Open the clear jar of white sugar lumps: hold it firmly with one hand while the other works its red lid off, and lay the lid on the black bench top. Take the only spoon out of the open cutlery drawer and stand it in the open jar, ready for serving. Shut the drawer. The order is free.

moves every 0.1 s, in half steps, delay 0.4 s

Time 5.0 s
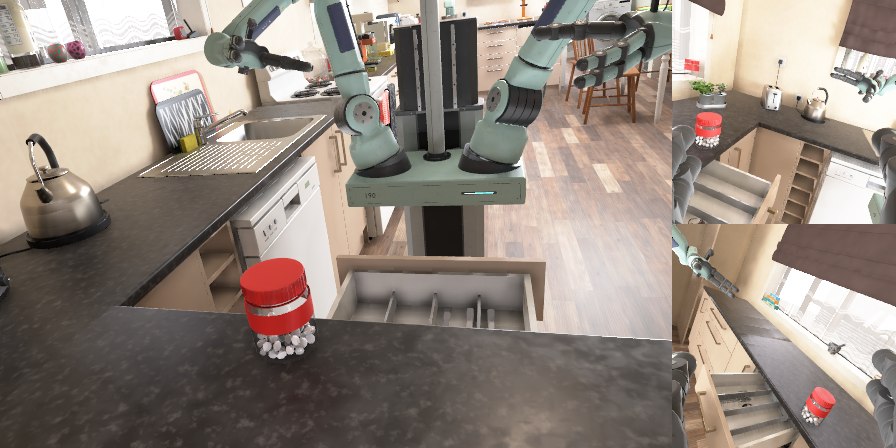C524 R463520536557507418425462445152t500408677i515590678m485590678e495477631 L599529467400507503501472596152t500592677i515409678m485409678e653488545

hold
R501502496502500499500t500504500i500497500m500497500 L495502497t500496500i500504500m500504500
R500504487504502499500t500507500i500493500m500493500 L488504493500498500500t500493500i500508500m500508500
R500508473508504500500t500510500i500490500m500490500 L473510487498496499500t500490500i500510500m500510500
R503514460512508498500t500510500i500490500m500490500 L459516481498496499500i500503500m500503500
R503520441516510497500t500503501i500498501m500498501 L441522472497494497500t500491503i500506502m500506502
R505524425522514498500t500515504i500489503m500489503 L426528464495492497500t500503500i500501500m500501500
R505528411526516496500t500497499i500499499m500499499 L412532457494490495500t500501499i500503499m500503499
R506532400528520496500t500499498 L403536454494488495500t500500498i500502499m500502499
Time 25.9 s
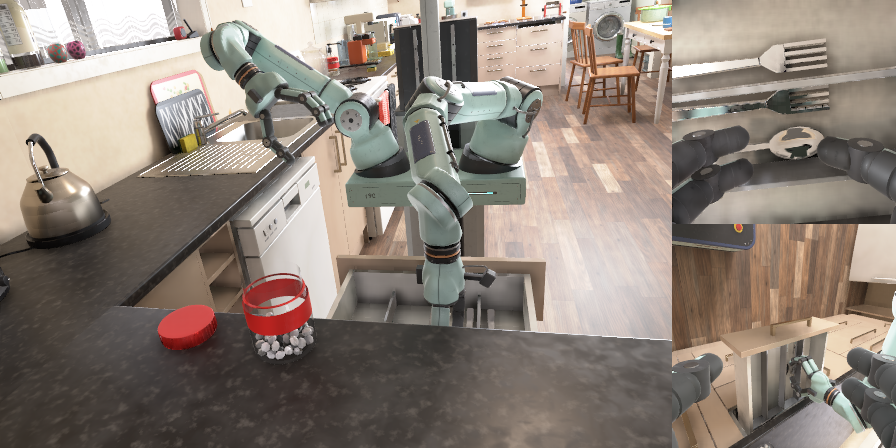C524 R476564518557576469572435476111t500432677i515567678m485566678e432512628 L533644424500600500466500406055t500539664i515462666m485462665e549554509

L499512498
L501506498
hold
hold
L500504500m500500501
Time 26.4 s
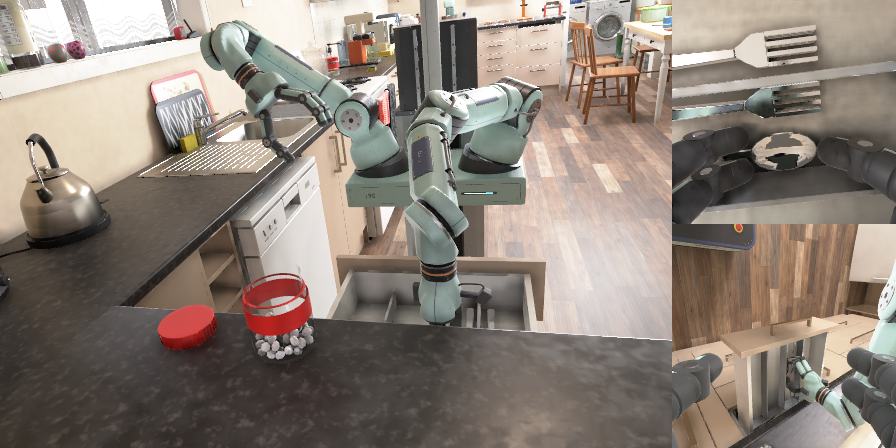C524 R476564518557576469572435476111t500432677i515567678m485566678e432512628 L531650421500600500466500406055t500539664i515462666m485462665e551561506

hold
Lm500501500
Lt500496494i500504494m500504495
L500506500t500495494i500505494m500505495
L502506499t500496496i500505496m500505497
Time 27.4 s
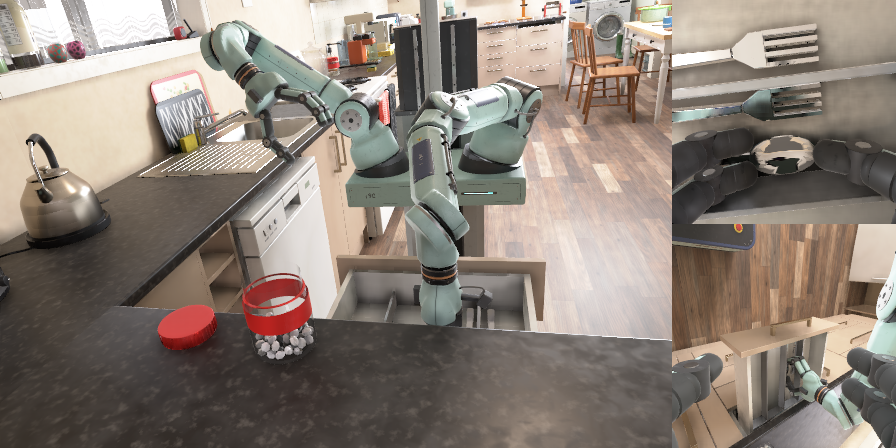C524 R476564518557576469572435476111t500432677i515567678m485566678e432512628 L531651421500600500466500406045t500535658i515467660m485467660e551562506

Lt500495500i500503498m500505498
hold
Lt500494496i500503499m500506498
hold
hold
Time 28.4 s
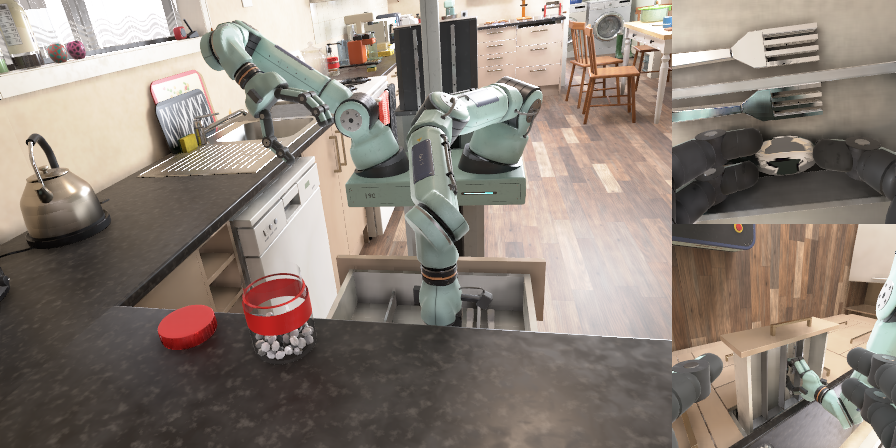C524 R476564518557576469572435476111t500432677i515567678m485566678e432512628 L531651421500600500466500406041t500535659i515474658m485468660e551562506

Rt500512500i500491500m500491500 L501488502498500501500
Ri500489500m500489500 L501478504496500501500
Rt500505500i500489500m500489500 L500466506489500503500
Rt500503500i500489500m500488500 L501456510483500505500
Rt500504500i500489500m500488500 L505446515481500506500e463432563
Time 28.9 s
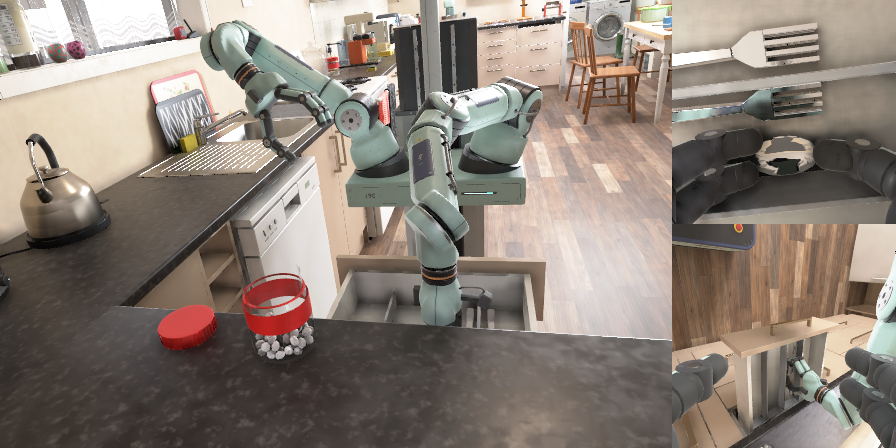C524 R476564518557576469572435476101t500439677i515564678m485562678e432512628 L531651421500600500466500406041t500535659i515474658m485468660e551562506

Rt500506500i500488500m500488500 L506438515479500508500e469432564
R500500500t500508500i500488500m500489500 L505428511483500505500
Rt500510500i500488500m500489500 L503418510490500503500
Rt500510500i500489500m500489500 L501408504496500501500
Rt500511500i500489500m500488500 L500404500501500502500
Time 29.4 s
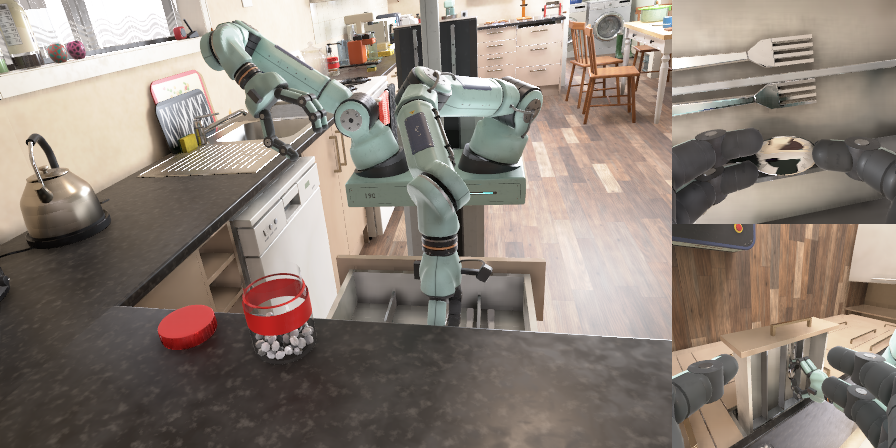C524 R475564518557576469572435476073t500449677i515545678m485543678e432512628 L531638424494599485466484407041t500534659i515474658m485467661e543545519

R501502502t500511500i500495500m500495500 L495402504504502505500
Rt500511500i500495500m500495500 L492402509507502510500
Rt500503499i500497499 L484408522511504517500
Rt500512496i500487497m500487497 L472420533513506521500
Rt500502500i500498500m500499500 L458436548514506525500
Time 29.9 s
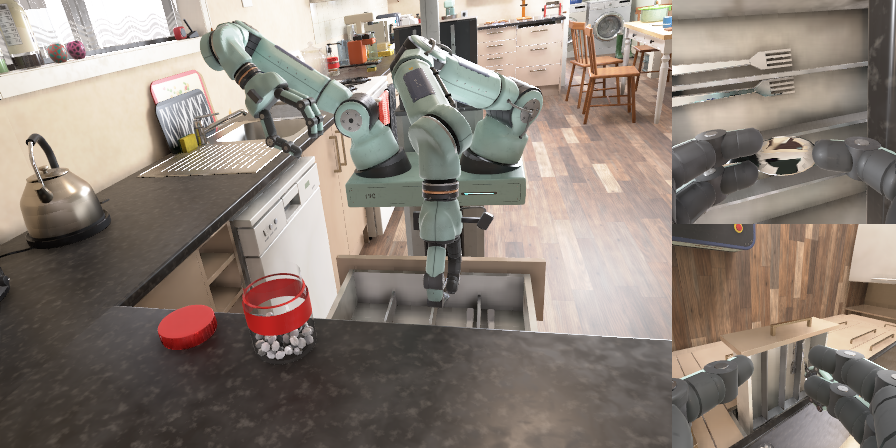C524 R475564518557576469572435476044t500462677i515530678m485528678e432513628 L532617425492598480466479408041t500534659i515474658m485467661e544533525

Rt500502501 L447450562516506526500
R502504499t500503500i500498500m500499500 L441464570517506528500
R507510496t500515495i500488496m500488496 L436478573517506528500e508468527
R514520492t500500501i500502501m500502501 L437486575517506528500e506474525
R519526488i500506502 L435490576516508526500
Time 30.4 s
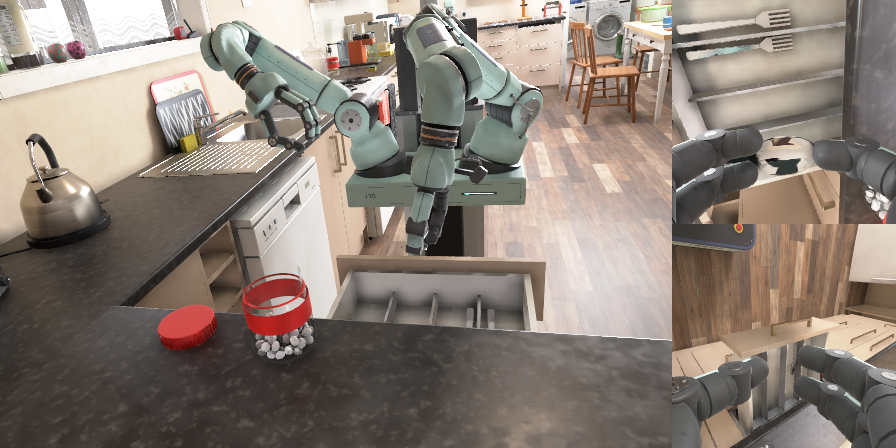C524 R475564518557576469572435476025t500474675i515522677m485521677e432513628 L524596434473596491466482408041t500534659i515474658m485467661e553519527

R527532486m500508502 L435492576516508526500
R529536485 L433490576517506528500
R529538485i500501500 L435492576517506528500
R529538485 L437492575514506527500
R527534486 L442494570514506525500
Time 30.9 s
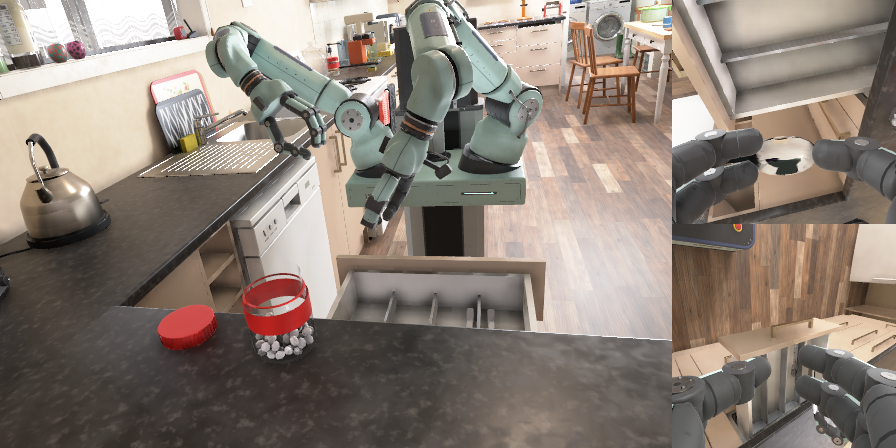C524 R480570515557576469572435476027t500475676i515524678m485524678e431513625 L504590456448585508464487408041t500534659i515474658m485467661e556509536

R524530489 L449494559513506521500
R516522491 L463496542509504516500
R511514495 L476498526507502510500e495502504
L491498513504502505500
hold
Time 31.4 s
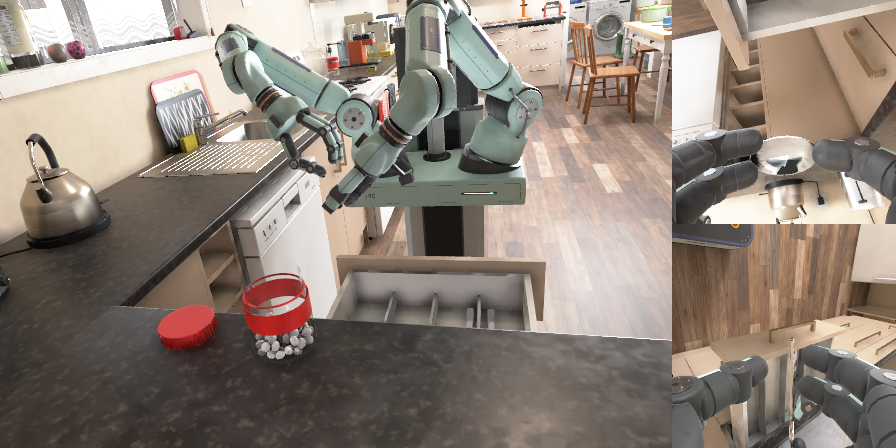C524 R486579512558576469572435476028t500474677i515525678m485525678e429514620 L489588474432570520463490408041t500534659i515474658m485467661e557505540

hold
hold
R501504498t500502500i500498500m500499500
R505508496t500505500i500495500m500496500 L500500500
R509514495t500505500i500495500
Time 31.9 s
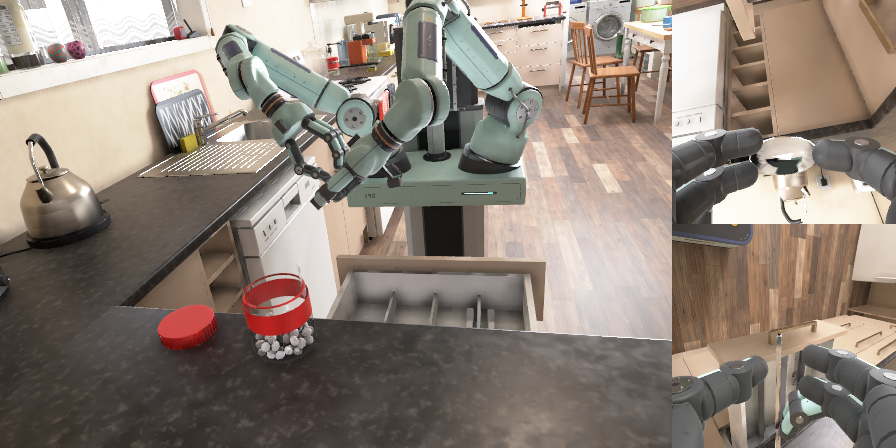C524 R488581511557576469572435476028t500474677i515525678m485525678e429514618 L484587479428565523462491408041t500534659i515474658m485467661e557505541

R511520495498498501500t500505500i500495500m500496500
R513524494t500505500i500495500m500496500
R511522495t500505500i500495500m500496500
R507514496t500505500i500495500m500496500
R505508496t500505500i500494500m500496500
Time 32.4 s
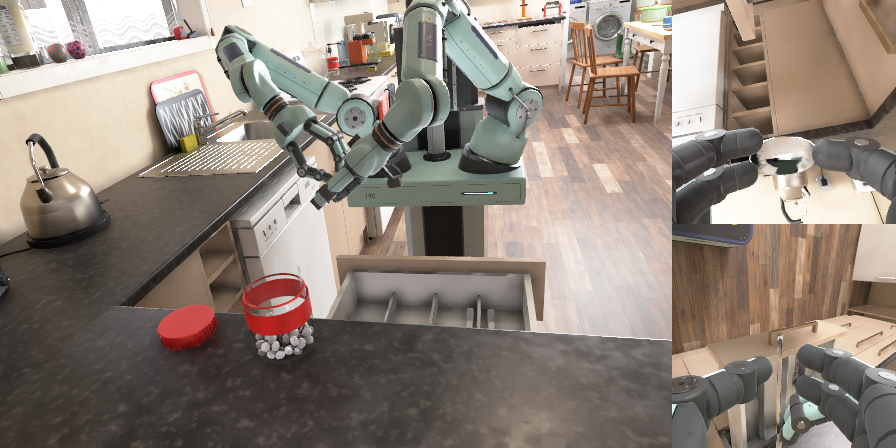C524 R489584510557576469572435476020t500479677i515521678m485521678e429515617 L484587479428565523462491408041t500534659i515474658m485467661e557505540

Rt500505500i500495500m500496500
Rt500505500i500494500m500495500
Rt500501500i500494500m500495500
Ri500499499m500495500
Rt500502499i500497499m500499500
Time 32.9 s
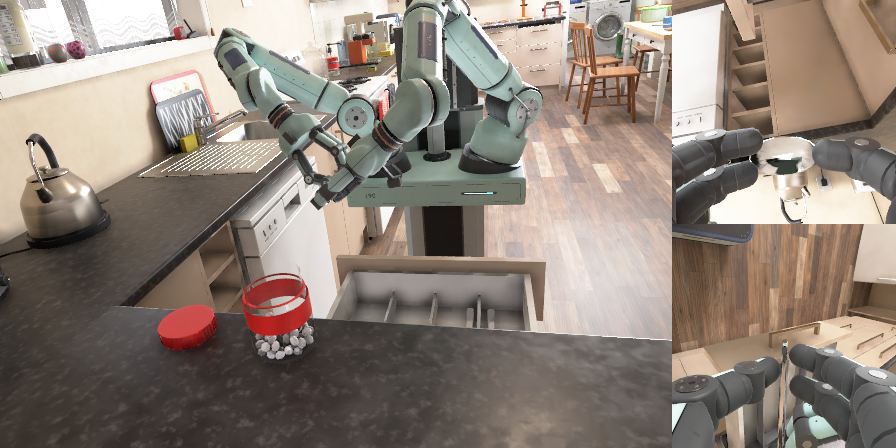C524 R492588509558576469573435477006t500486677i515513678m485516678e427516614 L484587479428565523462491408041t500534659i515474658m485467661e557505540

Rt500515493i500489495m500492496
Rt500527486i500479491m500483492
Rt500534479i500473485m500476487
Rt500533480i500473486
hold
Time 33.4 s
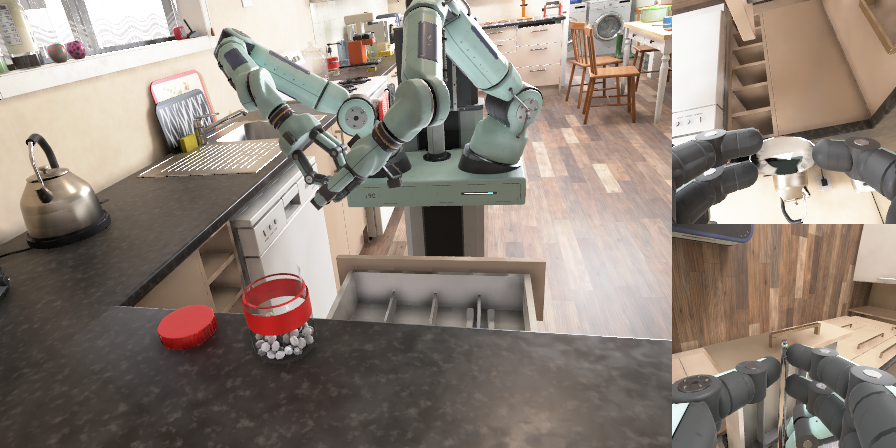C524 R492588509557576469573435477000t500488677i515510679m485511678e427516614 L484587479428565524462491408041t500534659i515474658m485467661e557505540

Rt500532481 Lt500496498m500506498
Lt500499499m500502499
Lt500500501m500499500
Lt500501501i500499500
Lt500501502i500498500m500498500
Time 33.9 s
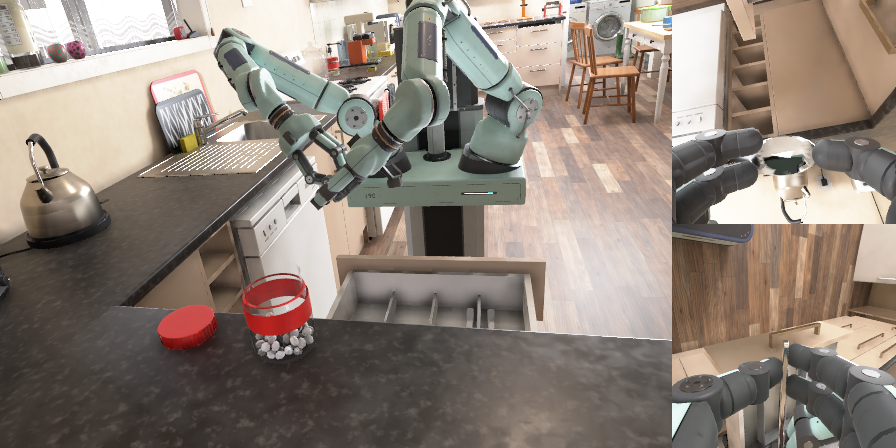C524 R492588509557576469573435477000t500490676i515510678m485510677e427516614 L484587479428565524462491408041t500534659i515474658m485467661e557505540

Lt500502503
Lt500503506i500496500m500496503
Lt500506508i500492504m500494507
Lt500504505i500490508m500493508
Lt500502501i500492508m500494507
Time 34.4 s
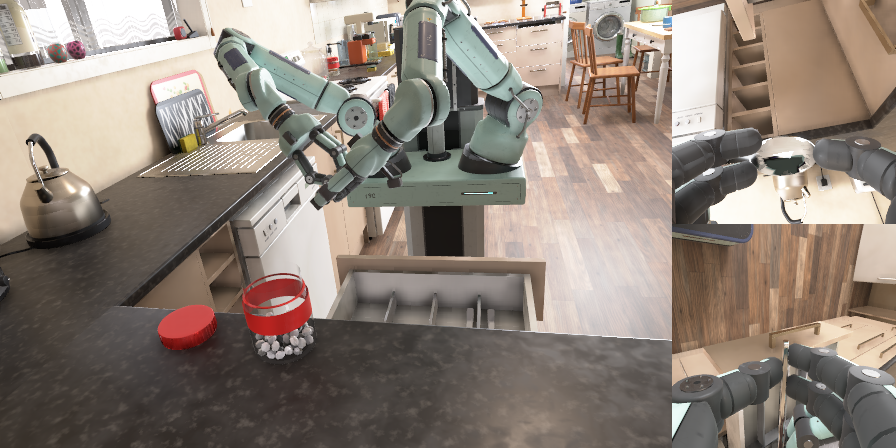C524 R492588509558576469573435477000t500490676i515510678m485510677e427516614 L484587479428565524462491408043t500535660i515473658m485466661e557505540

Li500495505
Lm500497503
Ri500471485m500479489 Lt500499498
Lm500498500
L502498499t500500499
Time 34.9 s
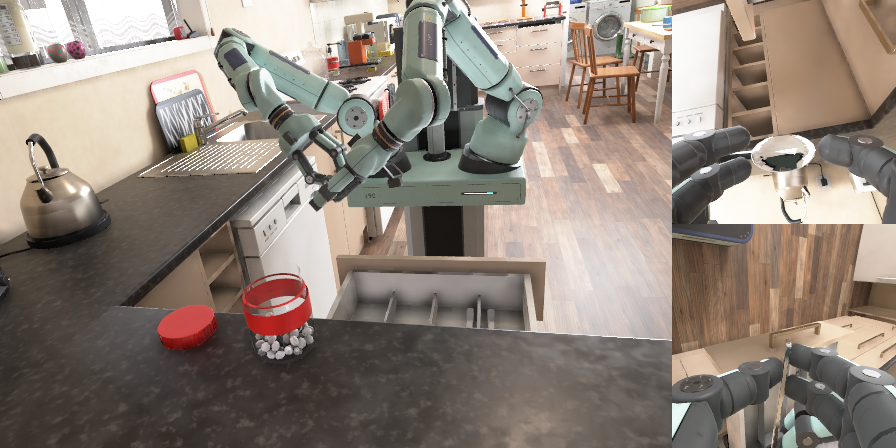C524 R491588509557576469572435477000t500490676i515511679m485509677e427516614 L484587479428565524462491408057t500541667i515462666m485460669e557505540

L510492497
R501496498500500500500 L517484495m500498499
R498488488501506496500 L527476492m500500499
R496478474502514491500 L534470488m500502498
R493462456502524485500 L534470488
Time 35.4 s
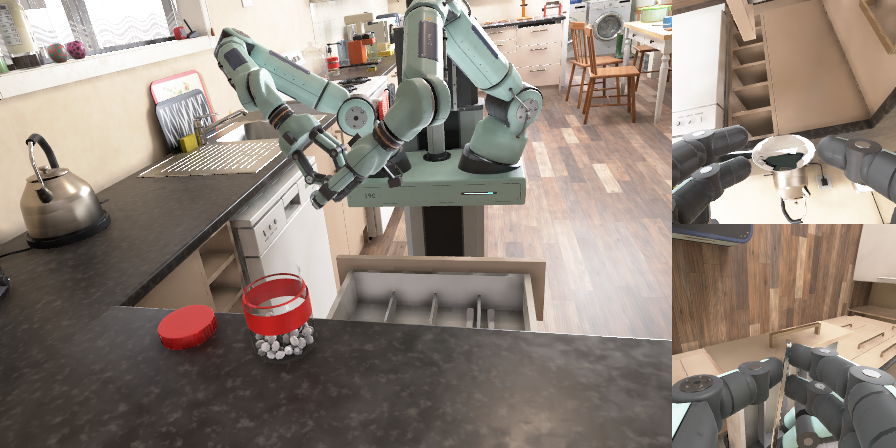C524 R491588509558576469572435477000t500490676i515510679m485509677e428516614 L485587479428565524462491408057t500540665i515461667m485459669e557505540

R491448442504530480500 L530474489m500502499
R488440431505534475500 L527480494498502501500
R487438422506538471500 L529488498496504499500
R489440420505538469500 L535498504489508499500
R488440418505536467500 L542508508483512499500
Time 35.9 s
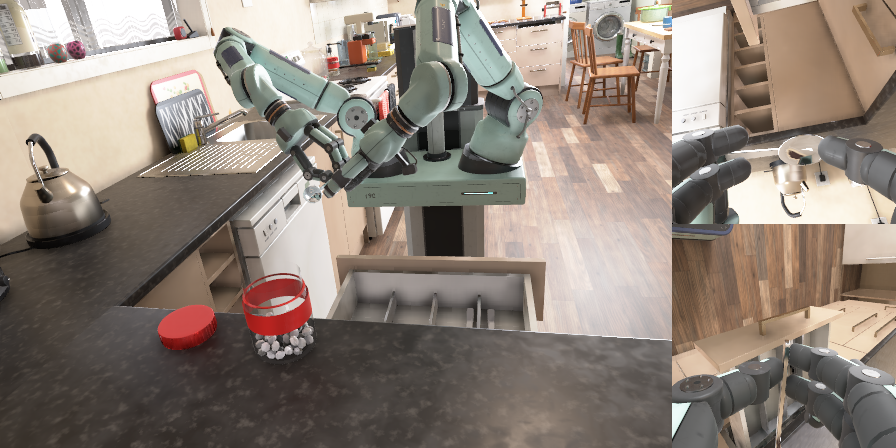C524 R491582502559571462563430467000t500490676i515510679m485510677e428516613 L492580476428565523462491408057t500540666i515461667m485460668e562501540

R487444416506536465500 L552516514479516498500
R487446414506534465500 L559522516474518497500
R489448414506532465500 L561524517472520496500
R488452412506532463500 L560524520472522496500e528478517
R486456410505532461500 L560524520474524495500e527480515
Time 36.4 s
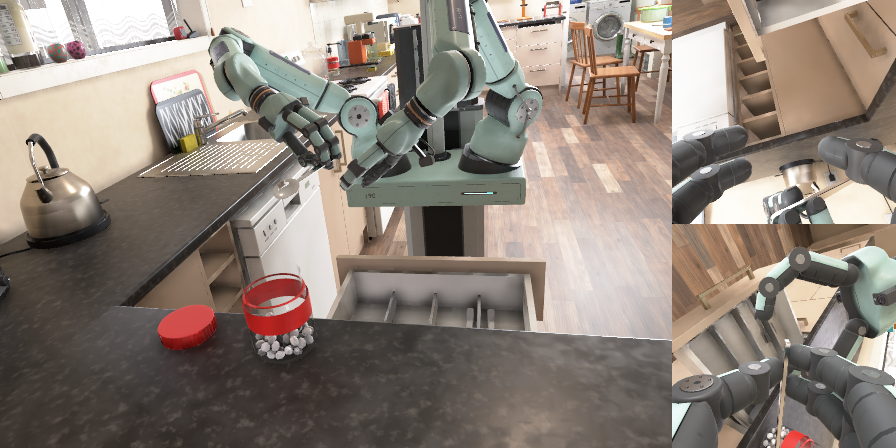C524 R487565480562557447528420446000t500490676i515510679m485510677e428516605 L502580477429567522456482412057t500540666i515461667m485461667e568497541

R485460408505530461500 L562526519474524495500
R486464406506526458500 L561526517474522495500
R488468403506526458500 L560526518475522495500
R485472402504524457500 L560528518475524493500
R485476402504522457500 L560530518475524493500
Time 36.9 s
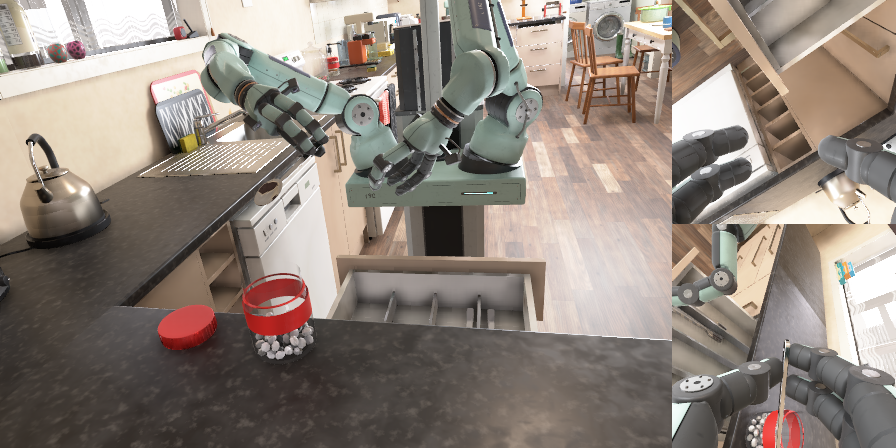C524 R484552456561540432483423439000t500490676i515510679m485510677e428519593 L518586482435574517439463430057t500540666i515461667m485461667e577490545

R487482400505522455500 L555534517475524493500
R487486400503520455500 L551540516475524493500
R489492407503518460500 L544548514477526492500
R489498420502514464500 L535552512477526492500
R493498442500510473500 L528558508477526492500
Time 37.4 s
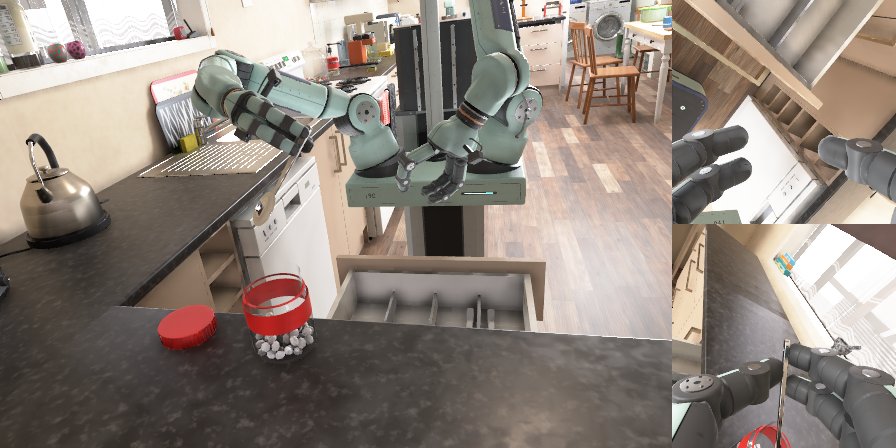C524 R480543427558520421440444443000t500490676i515510679m485510677e430530571 L536595487442581511424451458057t500540666i515461667m485461667e589484548

R495500464501506481500 L519564507479526492500e486512481
R497498482500504492500 L512568505479524492500e476518476
Rt500531482i500471484m500477489 L507568502481522493500
L502572501484518494500
L501574502488514495500
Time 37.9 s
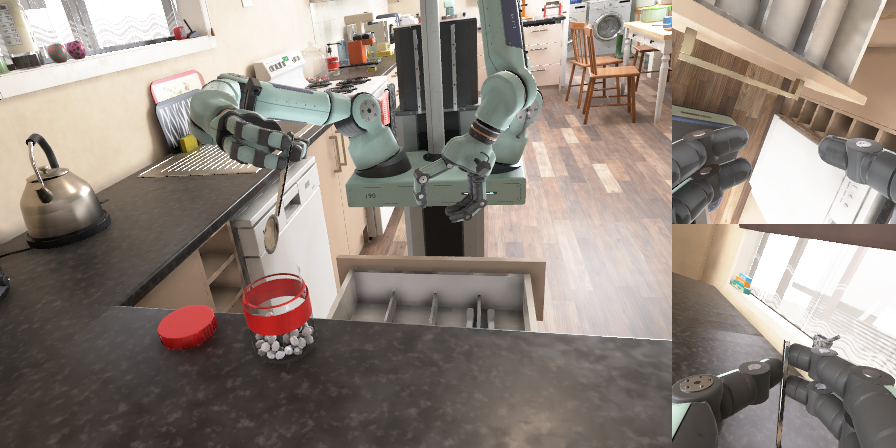C524 R477541409553506415422466448000t500490676i515510679m485510677e433541556 L545610489449586506414450488057t500540666i515461667m485461667e590485545

L501572502
L502564499498502499500
L502546499
L500528500
L501512502
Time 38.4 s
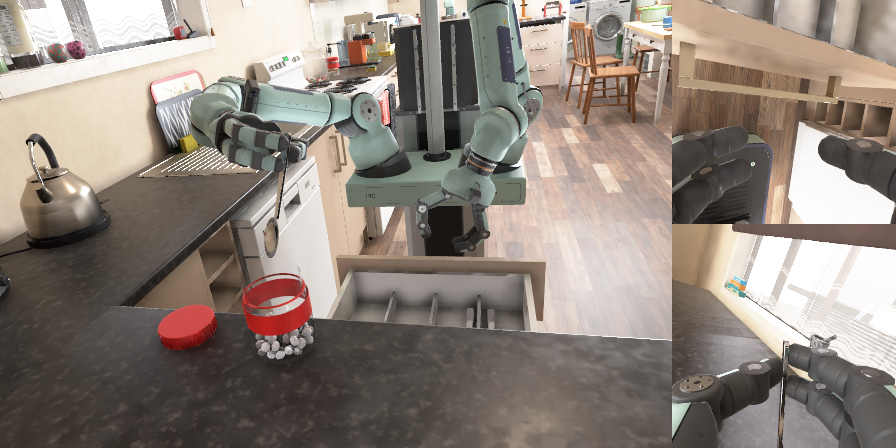C524 R477541408552505415421466449000t500490676i515510678m485510677e434542556 L546628490454589503412454507057t500540666i515461667m485461667e585490537

hold
L500500500
hold
R500502500
R500506500 L499498496
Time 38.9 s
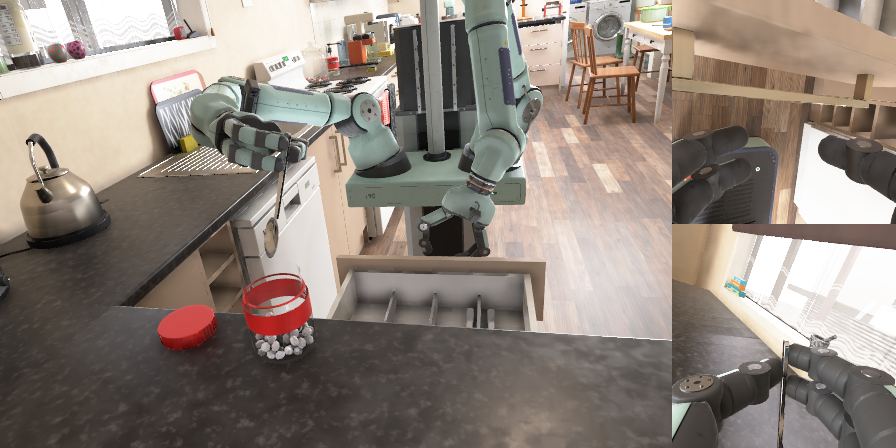C524 R477541408552505415421466449000t500490676i515510678m485510677e434542556 L546637490454589502412454508057t500540666i515461667m485461667e582496529

R500512500 L497498490
R498522501 L495500483
R498532499 L493500475
R498542499 L490500466
R498548499 L487500456e480518487
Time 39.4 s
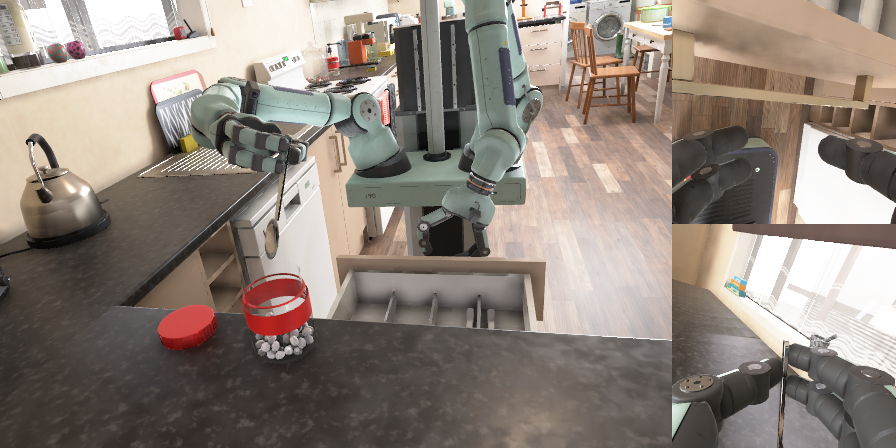C524 R477542408552505415421466449000t500490676i515510678m485510677e433543556 L545637489454589502412454508057t500540666i515461667m485461667e582496529

R498550499 L481500443e476524484
R498548499 L476498428e477528478
R499548496 L474496414e477536471
R497548497 L473496408i500504499e476542468
R498550499 L471496404e477546465
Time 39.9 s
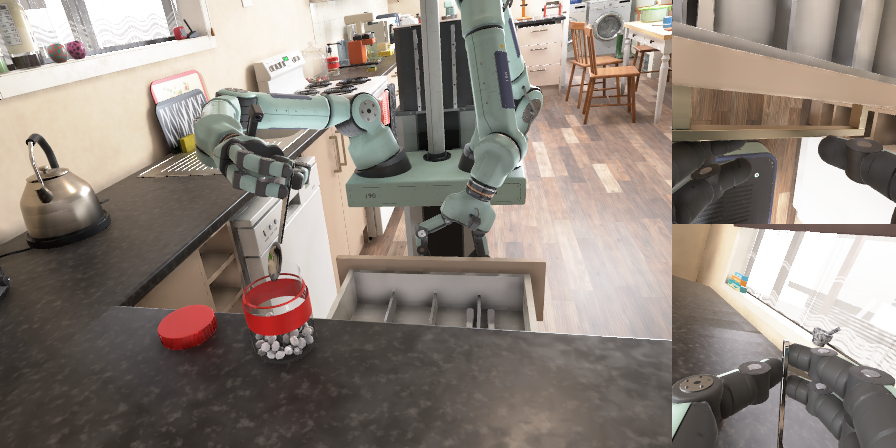C524 R476552408552505415421466449000t500490676i515510678m485510677e431549555 L543637481454589503411454507058t500540666i515459668m485461667e579499527

R498546499 L471498402i500505499e478548463
R499538498 L469498403e482552461
R498530499 L469496405i500506499e484556461
R498522499 L469496405
R498518499 L470496407
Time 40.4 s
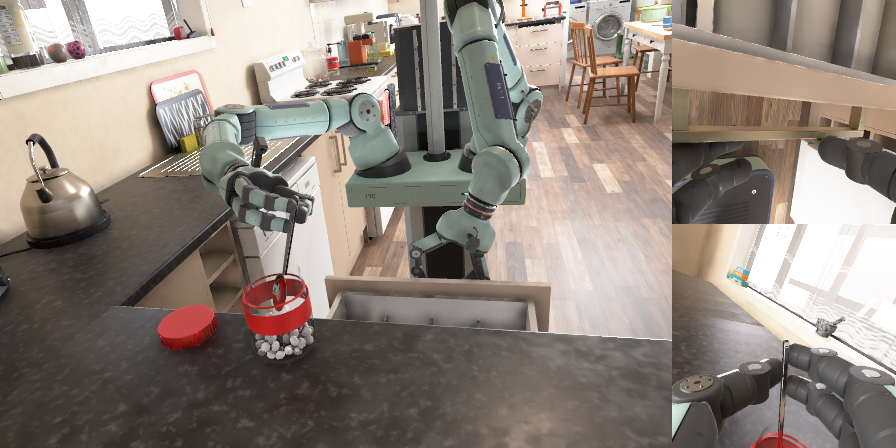C524 R476565407552505415421466449000t500490676i515510678m485510677e429559555 L536637459454589503411454507059t500540666i515458668m485461667e572510519

R498514499 L471496411i500507498
R498514499 L473496416
R498512501 L477496430i500508498
R498512501 L481496445
R498508501 L485496458i500508498
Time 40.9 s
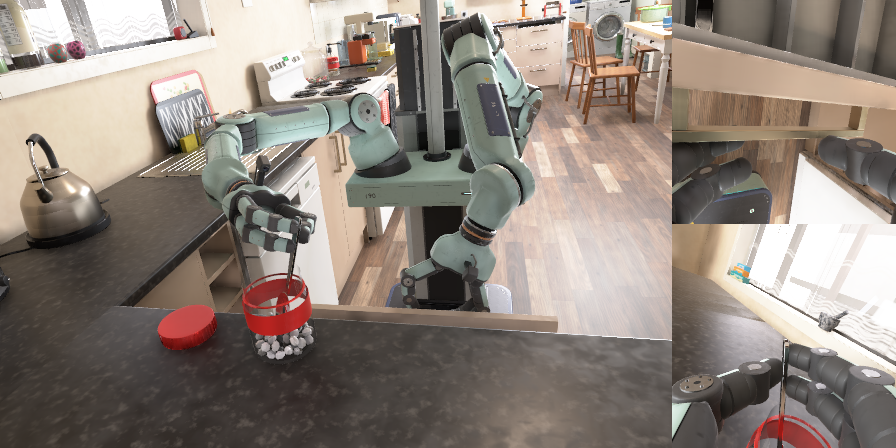C524 R475572407552505415421466449000t500490676i515510678m485510677e428565554 L529637434454589503411454507058t500540666i515458668m485461667e569526508

Rm500476487 L488496468
R500504500 L491496476
L492496479
L495496485i500508498
L497496490
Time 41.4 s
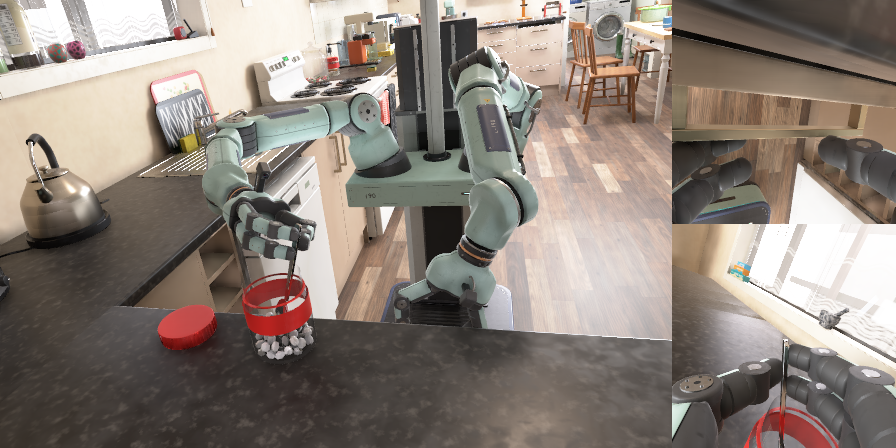C524 R475575407552505415421466449000t500490676i515510678m485510677e428567554 L524637419454589503411454507058t500540666i515460668m485461667e570541499

hold
Li500504499
L500502500i500496501
R499502498 Li500494501
Li500494501
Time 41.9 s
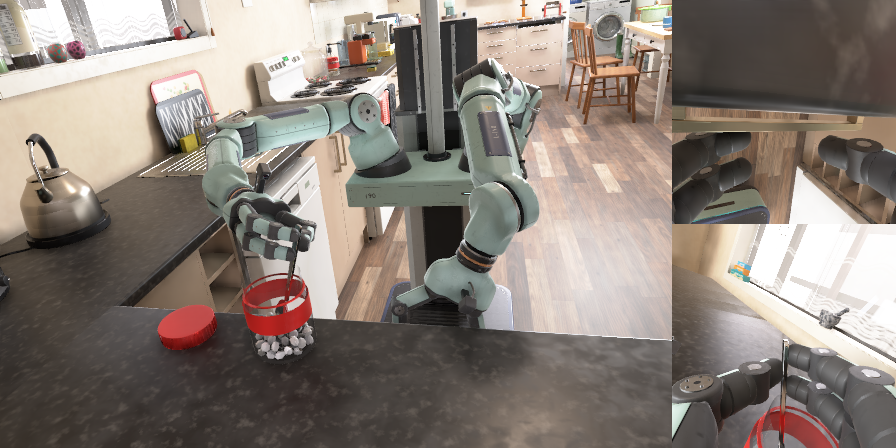C524 R475575407552505415421466449000t500490676i515510678m485510677e428567554 L522636415454589502412454508055t500540666i515465666m485461667e571547496

Li500497501
Rt500522489i500479490m500483492
Rt500507497i500494497m500495498 L501496504
Rt500499500i500501500m500501500 L503492510
L506484519
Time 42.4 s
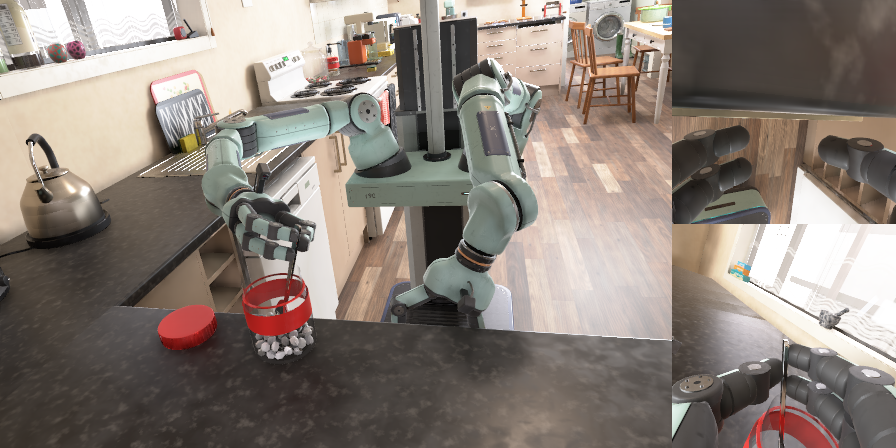C524 R475575407552505415421466449000t500490676i515510678m485510677e428567554 L522637415454589502412454508057t500540666i515461667m485461667e571547496

L508476527
Rt500500499i500500499m500500499 L510472534
Rt500497499i500503499m500503499 L512468540e491444532
Rt500493500i500509500m500508500 L515466542
R499498502t500488500i500511500m500511501 L513466542
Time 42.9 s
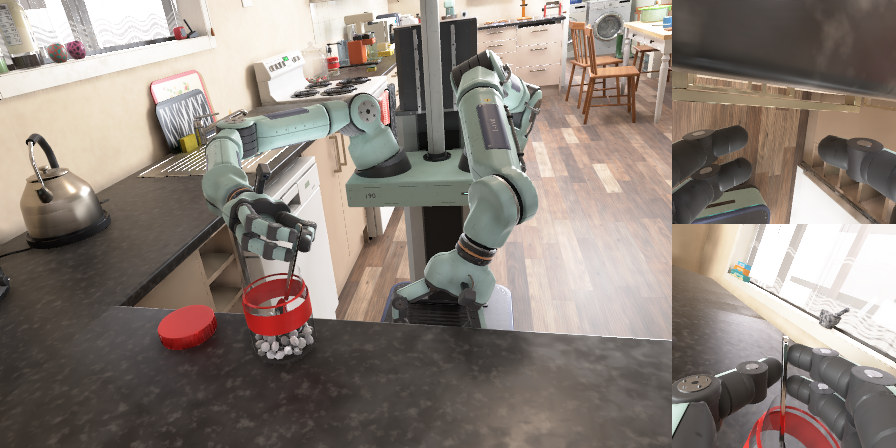C524 R475575407552505415421466449002t500487677i515512679m485512678e428567554 L523634418454589502412454508057t500540666i515461667m485461667e570543497

R495494510t500488500i500512500m500512501 L512466540
R491492519t500489500i500511500m500511500 L512468540
R482490530t500492500i500509500m500509500 L513470536
R477486540m500505500 L509476531
R470484547m500502500 L506484519
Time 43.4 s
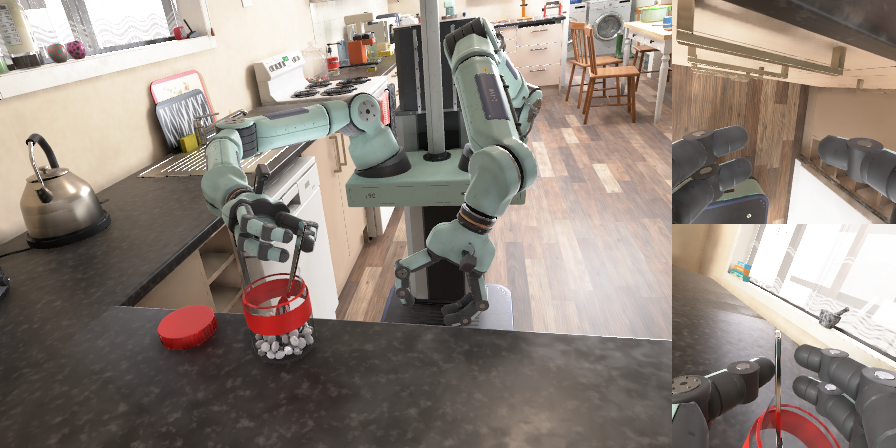C524 R474575407552505415421466449020t500478676i515520678m485521678e428567554 L526626428454589502412454508057t500540666i515461667m485461667e569528506

R469482551 L503490511
R467484552
R469482551 L501498502
R472484546 L501500502
R478486538
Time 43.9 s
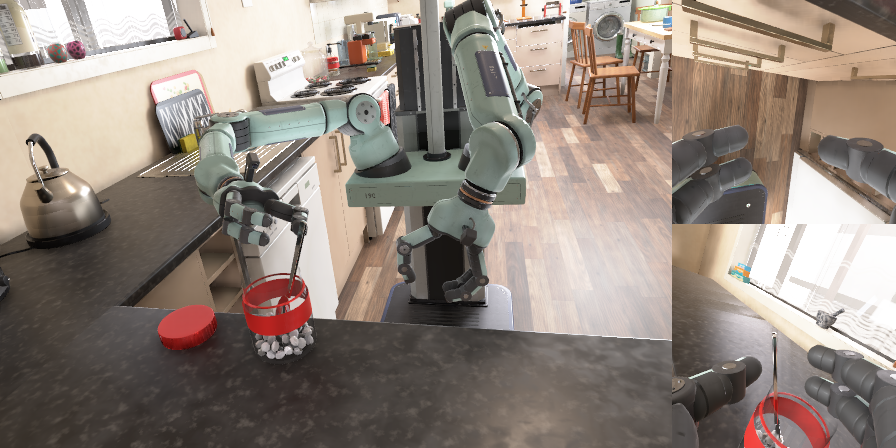C524 R468572417552505415421466450040t500468676i515531678m485531678e423565563 L529619436454589502412454508057t500540666i515461667m485461667e571517513

R485492525
R490496516e494502514
R496498507e496506507
hold
hold
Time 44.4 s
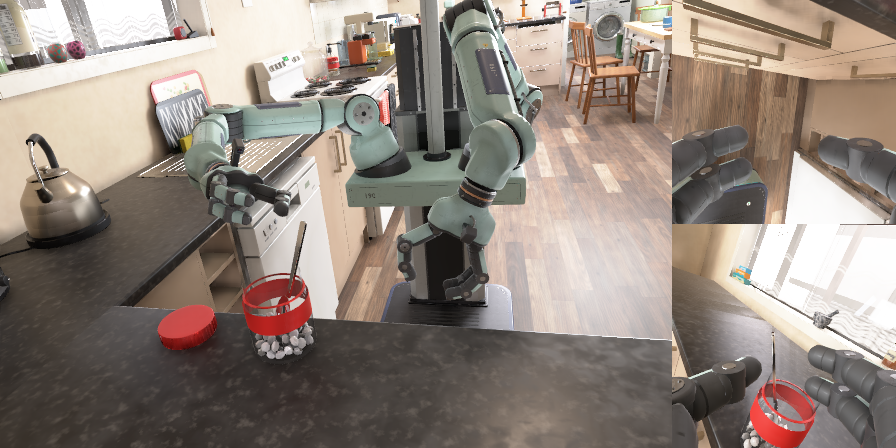C524 R461568429552505415421466449040t500468676i515531678m485531678e417561576 L529619436454589502412454508057t500540666i515461667m485461667e571517513

hold
hold
L500500500
hold
hold
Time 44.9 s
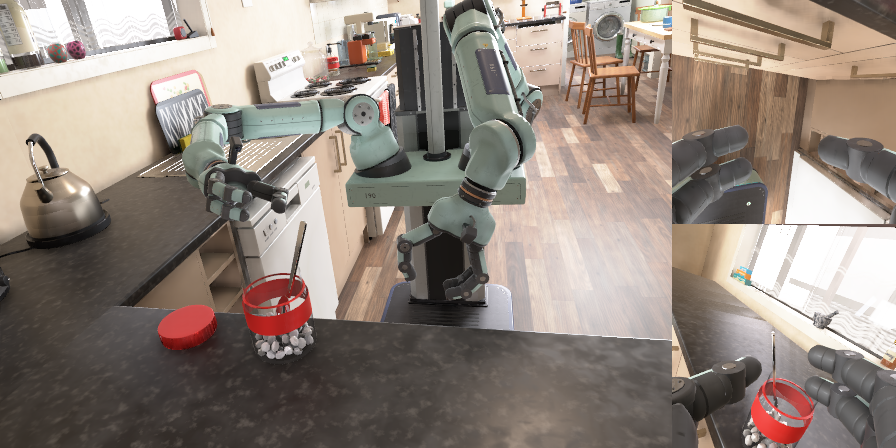C524 R460567430552505415421466449040t500468676i515531678m485531678e416561578 L529619436454589502412454508057t500540666i515461667m485461667e571517513

hold
hold
hold
hold
hold
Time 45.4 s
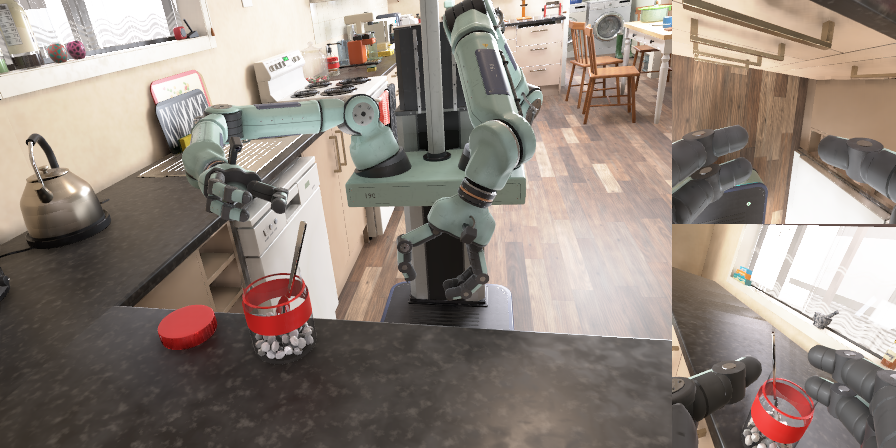C524 R460567430552505415421466449040t500468676i515531678m485531678e416561578 L529619436454589502412454508057t500540666i515461667m485461667e571517513

hold
hold
hold
hold
hold
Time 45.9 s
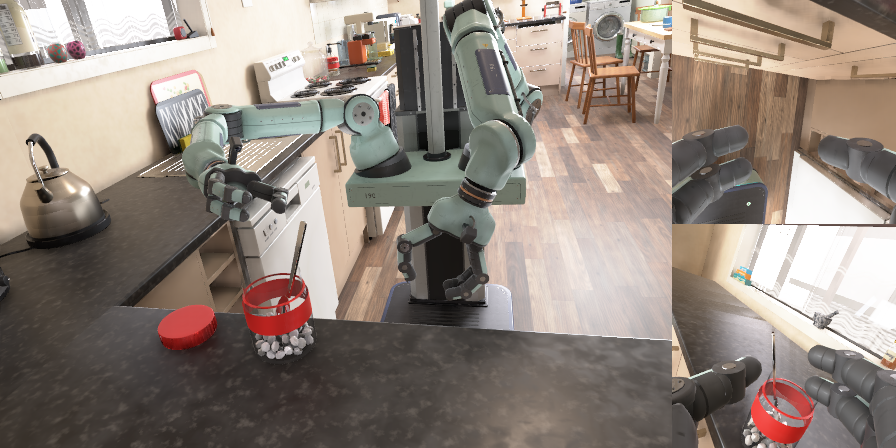C524 R460567430552505415421466449040t500468676i515531678m485531678e416561578 L529619436454589502412454508057t500540666i515461667m485461667e571517513

hold
hold
hold
hold
hold
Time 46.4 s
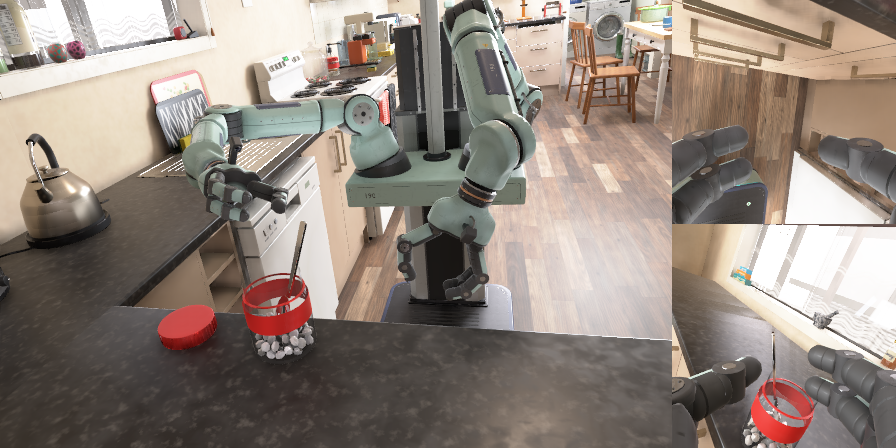C524 R460567430552505415421466449040t500468676i515531678m485531678e416561578 L529619436454589502412454508057t500540666i515461667m485461667e571517513

done
